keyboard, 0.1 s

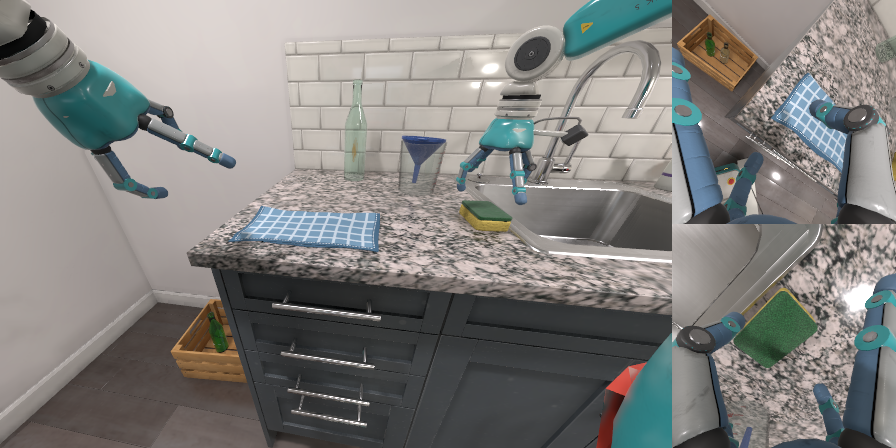R 314 141 441, 0 100 3, -100 0 7, 94, tips 0 -54 123, 93 0 112, 0 54 123, -95 0 109. L -232 71 316, 10 77 64, 11 -64 76, 66, tips 0 40 123, 96 0 108, 0 -39 123, -96 0 109. Camera 225, 0 46 89, 100 0 0

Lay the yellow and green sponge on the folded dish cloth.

R> d2 f4 w1
